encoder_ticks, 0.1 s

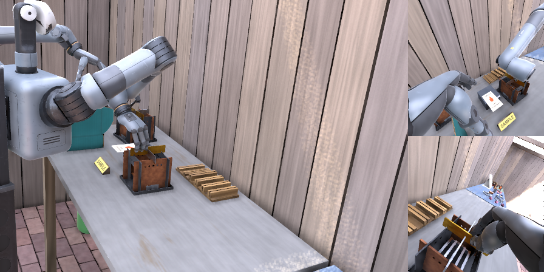R joints 118 49 -117 116 -80 100 3, 398 -174 155, 17 -20 -96, -23 -96 16, 0, tips 17 41 123, 24 54 125, 6 53 124, -13 50 121. L joints -31 106 56 132 133 -52 21, 418 165 331, -21 -41 -89, -86 51 -4, 96, tips 17 13 122, 29 -106 123, 6 -107 125, -18 -107 121. Torso joints 660. Camera -645 -1295 751, 74 59 -33, 65 -75 10
3389,2602,721,3364,1139,3184,2080,0,17,41,123,24,54,125,6,53,124,-13,50,121,1699,3251,2688,3547,3560,1451,2283,96,17,13,122,29,-106,123,6,-107,125,-18,-107,121,660

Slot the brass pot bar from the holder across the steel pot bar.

3390,2602,718,3372,1132,3183,2080,0,23,76,104,22,30,112,6,47,121,-12,44,118,1700,3252,2689,3547,3560,1451,2285,96,17,13,122,29,-106,124,6,-107,125,-18,-107,121,660
